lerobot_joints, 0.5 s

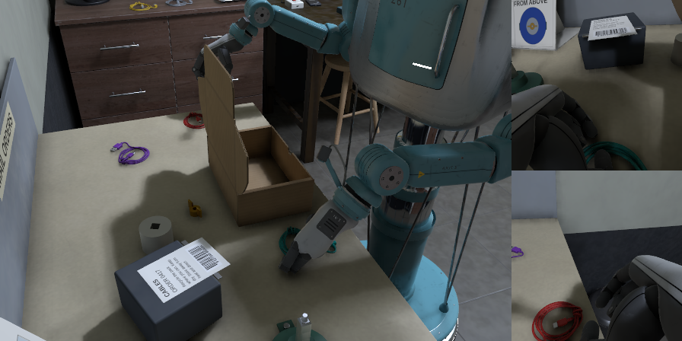R joints -11 5 30 126 14 -72 46, 373 -403 84, 38 34 -86, 54 -84 -9, 10, tips 17 29 106, 17 65 108, 6 43 75. L joints 18 12 -23 86 7 -52 62, 533 136 -2, 16 -49 -86, -89 -44 9, 10, tips 17 -29 107, 18 -65 107, 6 -43 74. Torso joints 380. Base. Camera 913 575 577, -47 -67 -57, -82 57 1
{"right_j1.pos": -11.4, "right_j2.pos": 4.6, "right_j3.pos": 29.8, "right_j4.pos": 126.4, "right_j5.pos": 14.1, "right_j6.pos": -72.4, "right_j7.pos": 46.4, "right_grip.pos": 11, "right_thumb_x.pos": 17.5, "right_thumb_y.pos": 28.5, "right_thumb_z.pos": 106.4, "right_index_x.pos": 17.5, "right_index_y.pos": 64.7, "right_index_z.pos": 107.8, "right_middle_x.pos": 6.4, "right_middle_y.pos": 43.3, "right_middle_z.pos": 74.5, "left_j1.pos": 17.5, "left_j2.pos": 12.0, "left_j3.pos": -23.0, "left_j4.pos": 86.1, "left_j5.pos": 6.7, "left_j6.pos": -52.4, "left_j7.pos": 62.2, "left_grip.pos": 10, "left_thumb_x.pos": 17.4, "left_thumb_y.pos": -29.0, "left_thumb_z.pos": 106.8, "left_index_x.pos": 17.6, "left_index_y.pos": -64.7, "left_index_z.pos": 107.1, "left_middle_x.pos": 6.2, "left_middle_y.pos": -43.5, "left_middle_z.pos": 74.5, "t1.pos": 380.3, "forward.pos": 0.0, "left.pos": 0.0, "turn_left.pos": 0.0}

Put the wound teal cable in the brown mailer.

{"right_j1.pos": -11.4, "right_j2.pos": 4.7, "right_j3.pos": 29.8, "right_j4.pos": 126.5, "right_j5.pos": 14.1, "right_j6.pos": -72.4, "right_j7.pos": 46.4, "right_grip.pos": 11, "right_thumb_x.pos": 17.5, "right_thumb_y.pos": 28.4, "right_thumb_z.pos": 106.4, "right_index_x.pos": 17.5, "right_index_y.pos": 64.3, "right_index_z.pos": 107.4, "right_middle_x.pos": 6.3, "right_middle_y.pos": 43.4, "right_middle_z.pos": 75.0, "left_j1.pos": 17.5, "left_j2.pos": 12.0, "left_j3.pos": -23.0, "left_j4.pos": 86.0, "left_j5.pos": 6.8, "left_j6.pos": -52.3, "left_j7.pos": 62.2, "left_grip.pos": 3, "left_thumb_x.pos": 17.4, "left_thumb_y.pos": -34.0, "left_thumb_z.pos": 106.8, "left_index_x.pos": 18.5, "left_index_y.pos": -59.3, "left_index_z.pos": 108.1, "left_middle_x.pos": 6.1, "left_middle_y.pos": -43.5, "left_middle_z.pos": 75.2, "t1.pos": 380.3, "forward.pos": 0.3, "left.pos": 0.2, "turn_left.pos": 0.0}
